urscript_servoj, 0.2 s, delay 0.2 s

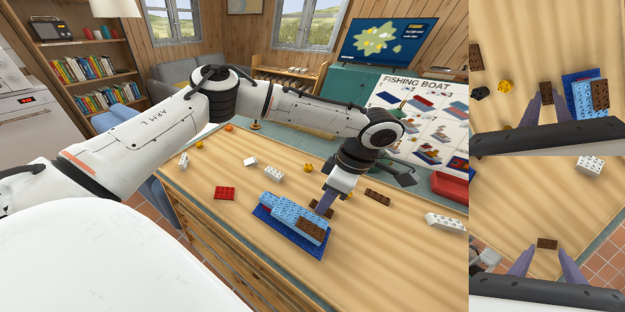R joints 128 68 -124 116 -78 85 15, 393 -333 71, 0 0 -100, 48 -88 0, 61. L joints 100 6 -103 75 103 -81 -29, 492 -8 24, 0 0 -100, -99 11 0, 30. Torso joints 274. Base. Camera 138 50 432, 61 45 -65, 59 -80 0
servoj([2.2281, 1.1901, -2.1719, 2.0207, -1.3567, 1.4858, 0.2533]) # right
rq_move(133) # right
servoj([1.7418, 0.1114, -1.8062, 1.3116, 1.7931, -1.4084, -0.5148]) # left
rq_move(196) # left
set_torso([0.274])
set_base([0.000, 0.000, 0.0000])

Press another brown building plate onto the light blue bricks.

servoj([1.7452, 0.1119, -1.8023, 1.3106, 1.7959, -1.4134, -0.5159]) # left
rq_move(230) # left
set_base([0.000, 0.000, 0.0003])
